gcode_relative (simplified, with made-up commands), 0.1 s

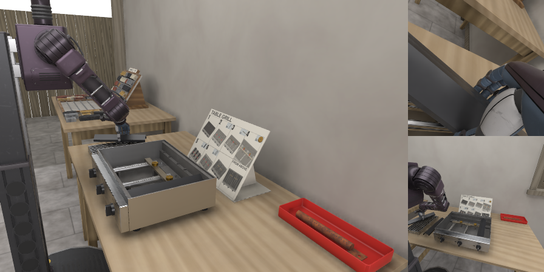R 360 244 45, -1 0 -100, 45 89 -1, 53, tips 12 8 105, 17 73 105, 3 73 105, -11 73 102, -23 68 92. Base. Camera 2 -1234 537, 49 82 -31, 86 -51 3

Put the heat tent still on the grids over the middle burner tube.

G91 G1 X0.0 Y0.0 Z13.0 A0.0 B0.0 C0.0 S37.9
